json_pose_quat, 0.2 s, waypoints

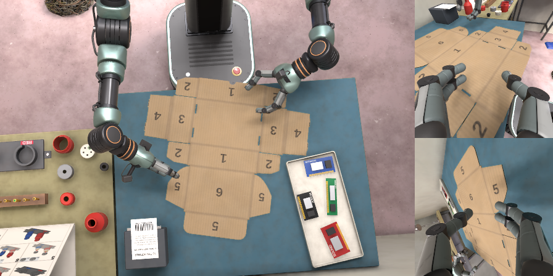R 662 -173 940, 38 63 -68, -35 -58 -73, 39, tips 0 -29 146, 12 27 147, -12 27 147. L 454 104 939, 36 -79 -50, -93 -36 -10, 64, tips 0 41 145, 12 -40 147, -12 -40 147. Base. Camera 754 -64 2161, -15 1 -99, 7 100 0
{"right": {"position": [0.662, -0.173, 0.940], "rotation": [0.384, -0.884, 0.246, -0.106], "gripper": 0.039, "thumb": [0.000, -0.029, 0.146], "index": [0.012, 0.027, 0.147], "middle": [-0.012, 0.027, 0.147]}, "left": {"position": [0.454, 0.104, 0.939], "rotation": [0.245, 0.700, -0.510, 0.435], "gripper": 0.064, "thumb": [0.000, 0.041, 0.145], "index": [0.012, -0.040, 0.147], "middle": [-0.012, -0.040, 0.147]}, "base": [0.000, 0.000, 0.000]}

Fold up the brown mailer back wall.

{"right": {"gripper": 0.040, "index": [0.012, 0.028, 0.147], "middle": [-0.012, 0.028, 0.147]}, "left": {"position": [0.454, 0.104, 0.926], "gripper": 0.065, "thumb": [0.000, 0.042, 0.145]}}
